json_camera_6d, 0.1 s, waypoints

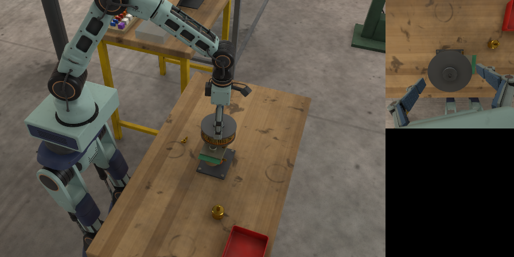R 90 -20 1394, 0 70 71, -10 71 -70, 138. Base. Camera 1185, 0 -70 -71
{"arm": {"position": [0.090, -0.020, 1.394], "rotation": [0.994, 0.078, -0.071, -0.105, 0.709, -0.698], "gripper": 0.138}, "base": [0.000, 0.000, 0.000]}

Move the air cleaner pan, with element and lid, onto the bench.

{"arm": {"position": [0.090, 0.006, 1.420], "rotation": [0.995, 0.070, -0.066, -0.096, 0.707, -0.700], "gripper": 0.138}, "base": [0.000, 0.000, 0.000]}
